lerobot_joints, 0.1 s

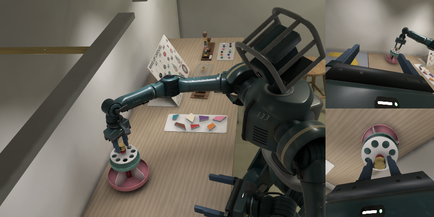R joints 85 30 -73 58 -101 100 -100, 599 -253 201, -1 0 -100, 80 60 -1, 41. L joints 11 35 33 135 -92 72 -13, 410 262 394, 75 -66 -7, -66 -75 0, 110. Torso joints 409. Base. Camera 619 872 1171, -16 -79 -59, -95 28 -12
{"right_j1.pos": 84.6, "right_j2.pos": 30.1, "right_j3.pos": -73.2, "right_j4.pos": 58.1, "right_j5.pos": -101.1, "right_j6.pos": 99.9, "right_j7.pos": -100.1, "right_grip.pos": 37, "left_j1.pos": 11.1, "left_j2.pos": 34.6, "left_j3.pos": 32.6, "left_j4.pos": 135.5, "left_j5.pos": -92.0, "left_j6.pos": 71.6, "left_j7.pos": -13.1, "left_grip.pos": 100, "t1.pos": 409.2, "forward.pos": 0.0, "left.pos": 0.0, "turn_left.pos": 0.0}

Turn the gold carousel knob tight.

{"right_j1.pos": 85.1, "right_j2.pos": 30.7, "right_j3.pos": -74.4, "right_j4.pos": 58.6, "right_j5.pos": -99.8, "right_j6.pos": 99.2, "right_j7.pos": -129.4, "right_grip.pos": 37, "left_j1.pos": 11.1, "left_j2.pos": 34.6, "left_j3.pos": 32.6, "left_j4.pos": 135.5, "left_j5.pos": -92.0, "left_j6.pos": 71.6, "left_j7.pos": -13.1, "left_grip.pos": 100, "t1.pos": 409.2, "forward.pos": 0.0, "left.pos": 0.0, "turn_left.pos": 0.0}
